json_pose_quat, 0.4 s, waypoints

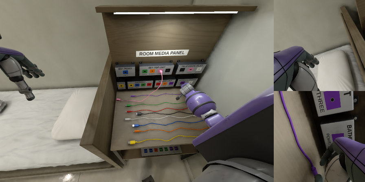R 402 -650 825, -22 -64 -73, 93 -38 5, 12, tips 17 28 106, 17 66 108, 7 44 74, -10 40 66. L 469 152 1187, 0 0 -100, -100 0 0, 96, tips 15 12 123, 21 -106 124, 4 -106 125, -13 -107 122. Base. Head -27 46. Camera 131 -36 1376, 62 -31 -72, -45 -89 0
{"right": {"position": [0.402, -0.650, 0.825], "rotation": [0.223, 0.777, 0.513, -0.289], "gripper": 0.012, "thumb": [0.017, 0.028, 0.106], "index": [0.017, 0.066, 0.108], "middle": [0.007, 0.044, 0.074], "ring": [-0.010, 0.040, 0.066]}, "left": {"position": [0.469, 0.152, 1.187], "rotation": [0.000, 0.707, -0.707, 0.001], "gripper": 0.096, "thumb": [0.015, 0.012, 0.123], "index": [0.021, -0.106, 0.124], "middle": [0.004, -0.106, 0.125], "ring": [-0.013, -0.107, 0.122]}, "base": [0.000, 0.000, 0.000], "head": [-0.467, 0.799]}

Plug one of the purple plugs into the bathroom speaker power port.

{"right": {"position": [0.403, -0.651, 0.816], "rotation": [0.220, 0.779, 0.510, -0.291], "ring": [-0.010, 0.041, 0.065]}, "left": {"position": [0.468, 0.153, 1.187]}}
